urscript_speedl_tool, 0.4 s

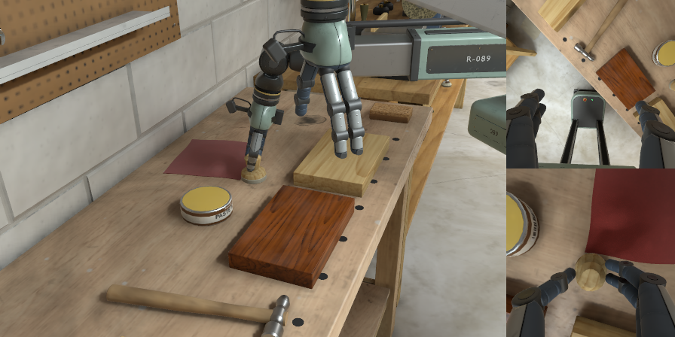R -31 564 1106, -24 97 2, 10 0 100, 42, tips 0 -30 145, 12 29 146, -12 29 146. L 82 301 687, 0 100 0, -34 0 94, 126, tips 0 75 145, 12 -74 147, -12 -74 147. Camera 615, -2 47 88, 100 5 0

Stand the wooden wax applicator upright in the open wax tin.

speedl(in_tool([0.000, 0.000, 0.000, 0.00, 0.00, 0.00]), a=5) # right
rq_move(194) # right
set_thumb([0.000, 0.010, 0.000]) # right
set_index([0.000, -0.010, 0.000]) # right
set_middle([0.000, -0.010, 0.000]) # right
speedl(in_tool([0.000, 0.000, 0.000, 0.00, 0.00, 0.00]), a=5) # left
rq_move(0) # left
set_thumb([0.000, 0.000, 0.000]) # left
set_index([0.000, 0.000, 0.000]) # left
set_middle([0.000, 0.000, 0.000]) # left
